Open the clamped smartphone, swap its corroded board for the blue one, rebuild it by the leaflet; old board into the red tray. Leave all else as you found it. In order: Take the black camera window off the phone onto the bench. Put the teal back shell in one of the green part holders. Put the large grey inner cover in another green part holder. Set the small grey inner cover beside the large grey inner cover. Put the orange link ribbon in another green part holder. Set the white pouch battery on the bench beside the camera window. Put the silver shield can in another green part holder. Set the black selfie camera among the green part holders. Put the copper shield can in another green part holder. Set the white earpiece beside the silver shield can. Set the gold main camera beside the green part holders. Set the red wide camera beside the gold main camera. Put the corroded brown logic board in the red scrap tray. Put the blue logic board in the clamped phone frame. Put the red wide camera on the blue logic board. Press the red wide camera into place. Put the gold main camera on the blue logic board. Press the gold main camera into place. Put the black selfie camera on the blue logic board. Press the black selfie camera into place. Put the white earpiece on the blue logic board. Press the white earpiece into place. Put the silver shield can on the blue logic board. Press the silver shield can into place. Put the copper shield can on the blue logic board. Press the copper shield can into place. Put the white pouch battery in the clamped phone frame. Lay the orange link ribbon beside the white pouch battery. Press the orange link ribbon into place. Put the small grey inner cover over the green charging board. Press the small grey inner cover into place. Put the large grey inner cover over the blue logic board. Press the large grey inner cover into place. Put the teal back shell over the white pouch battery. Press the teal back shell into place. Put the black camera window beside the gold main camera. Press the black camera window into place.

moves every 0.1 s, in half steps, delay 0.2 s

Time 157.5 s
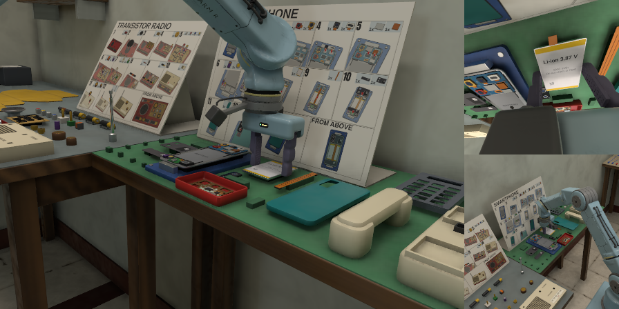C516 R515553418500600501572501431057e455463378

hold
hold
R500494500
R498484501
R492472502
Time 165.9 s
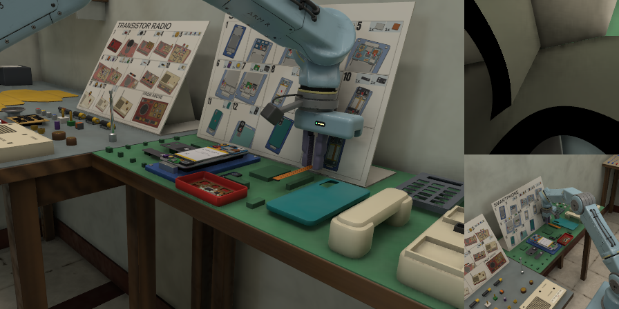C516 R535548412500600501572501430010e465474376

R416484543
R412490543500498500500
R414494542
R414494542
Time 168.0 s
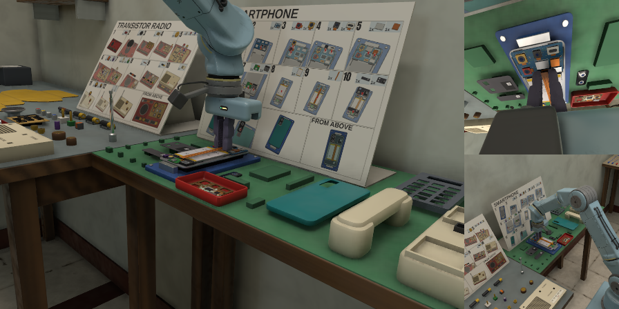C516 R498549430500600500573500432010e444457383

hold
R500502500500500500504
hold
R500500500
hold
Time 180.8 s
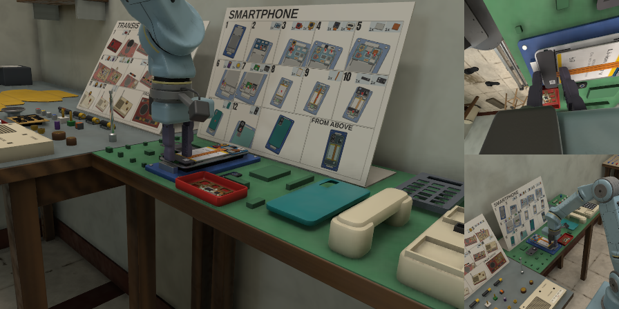C516 R478549409501600500569499572025e439445360

hold
R499500498
R499498498
R499494498
R501492502
R511494512
R521498523
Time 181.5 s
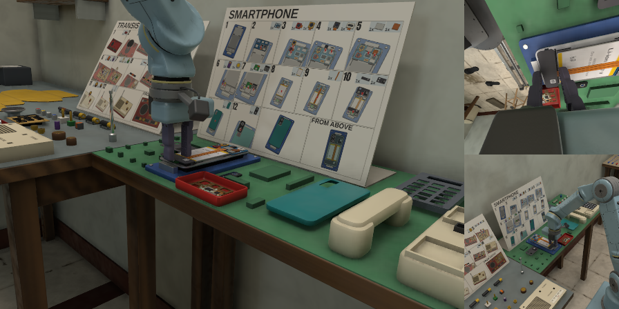C516 R478548409501600500569499572025e438444360

R515506517
R505510506
R500512500
R500514500
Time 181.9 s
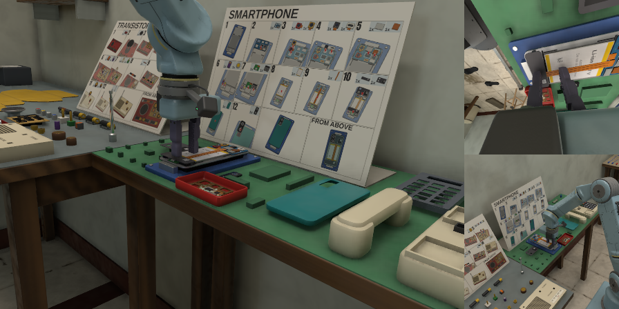C516 R481548412500600500569500572025e441446362

R500518500
R500522500
hold
hold
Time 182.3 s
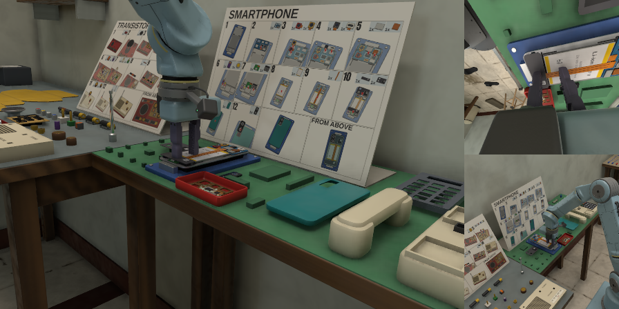C516 R481549412501600500569499572025e441447362

R500508500
R499496503500498500525
R494486519
R487480540502500499500
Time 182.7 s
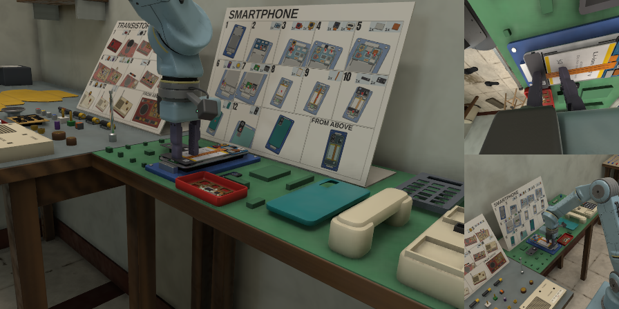C516 R481549412500600500569500572026e441447362

R481486568
R473494588500502500500
R471506589
R476514575
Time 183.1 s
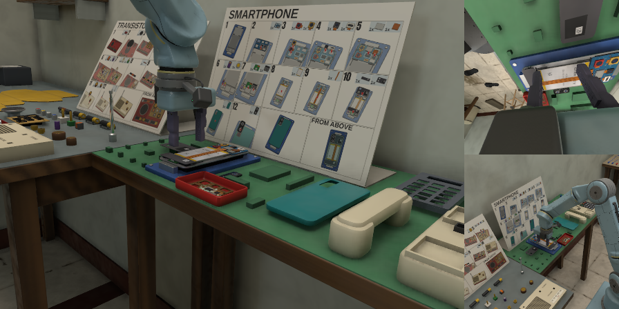C516 R477546426501600501569499572050e440448369

R484522551
R491524527
R497516511
hold
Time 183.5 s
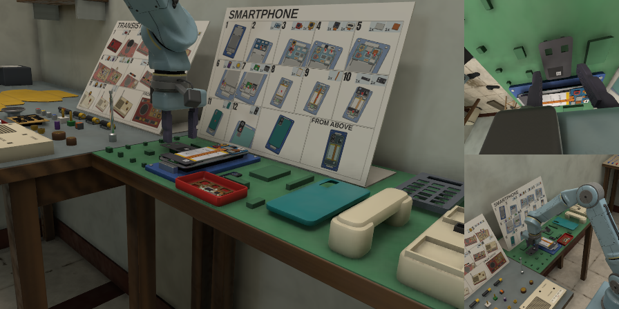C516 R473550437500600500570499572050e442452377

hold
hold
R500506500500502500500
R500512500
R500512500
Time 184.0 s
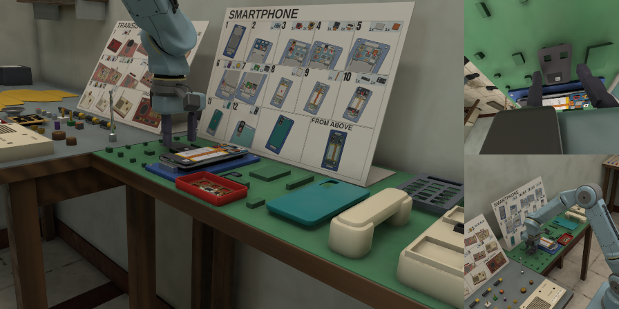C516 R473551438501600501570499572050e442452378

hold
R502502499
R503502501500500500496
hold
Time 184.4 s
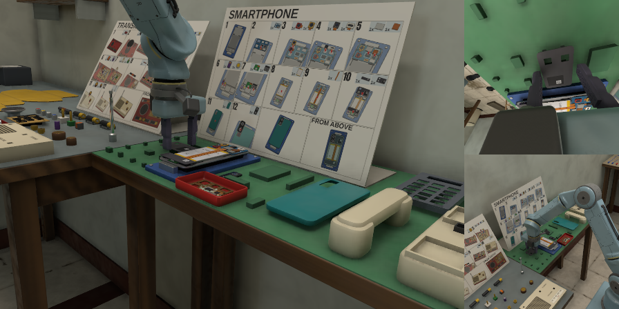C516 R472552438501600501570499571050e443453379

hold
R500500500500500500494
hold
hold
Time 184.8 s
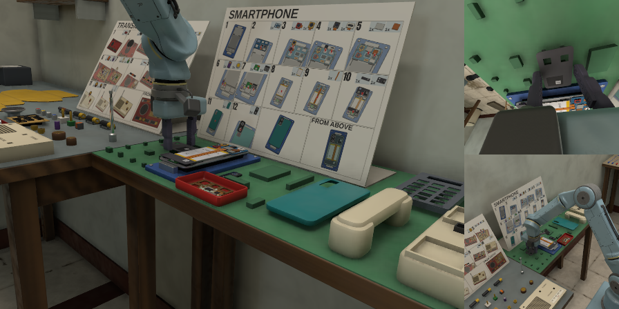C516 R473553438501600501570499571045e443453379

hold
R500500500500500500491
hold
hold
